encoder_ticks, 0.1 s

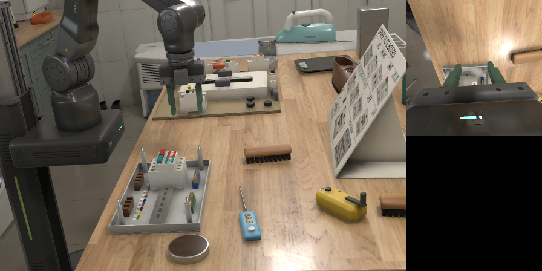R joints 25 31 90 0 58 -116, 448 -259 1001, 0 -1 -100, 100 2 0, 57. Torso joints 481. Base. Camera 652 -1546 1460, -12 92 -38, 99 9 -10
2338,2402,3077,2043,2711,723,57,481,0,0,2048

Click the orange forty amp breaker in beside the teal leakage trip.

2261,2383,3105,2049,2704,793,57,481,0,0,2048
